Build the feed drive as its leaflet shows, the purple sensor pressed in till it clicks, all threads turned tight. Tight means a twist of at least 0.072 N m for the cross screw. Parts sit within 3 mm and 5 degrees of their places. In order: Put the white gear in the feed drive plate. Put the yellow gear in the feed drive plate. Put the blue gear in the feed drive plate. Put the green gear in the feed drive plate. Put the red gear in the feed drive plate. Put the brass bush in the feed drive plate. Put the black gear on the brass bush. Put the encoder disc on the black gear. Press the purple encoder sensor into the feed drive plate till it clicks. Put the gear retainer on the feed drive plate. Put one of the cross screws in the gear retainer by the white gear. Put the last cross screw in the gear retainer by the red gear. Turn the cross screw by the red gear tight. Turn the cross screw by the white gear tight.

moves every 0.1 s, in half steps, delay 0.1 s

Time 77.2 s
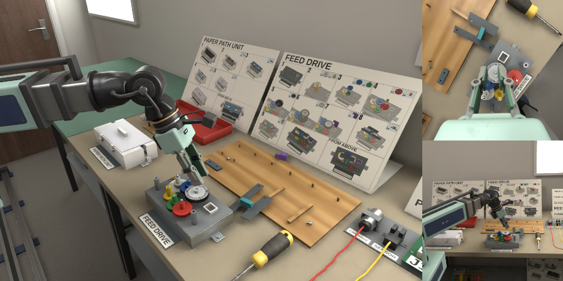C530 R485597385539592493468506406024e437548388

R580494564565566510500
R582498568565568515500
R582500568565570522504
R582500568564570526500
R583500566562568530500
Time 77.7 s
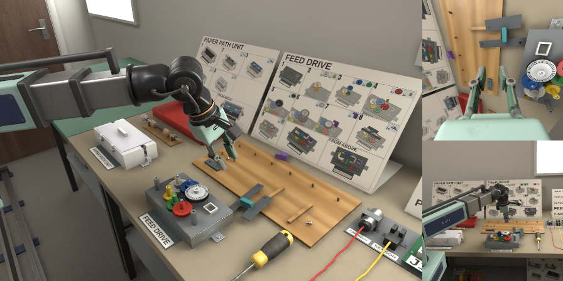C530 R502596398533593518427537443028e456545387

R583498566560568533500
R582498568559566537503
R582498568557564544500
R582498568557564548500
R581500566554562553500
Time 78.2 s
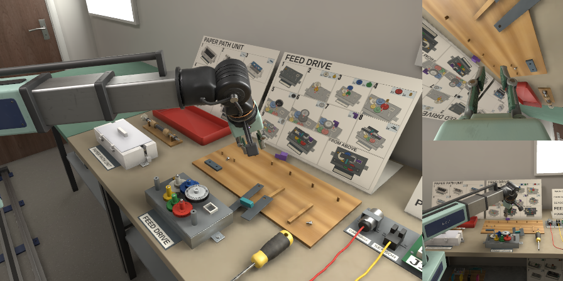C530 R520596412524587544404527501031e478547387

R578504563551558554503
R570510554539544546500
R558520546528530533500
R546532539515516517500
R541540532507508507500
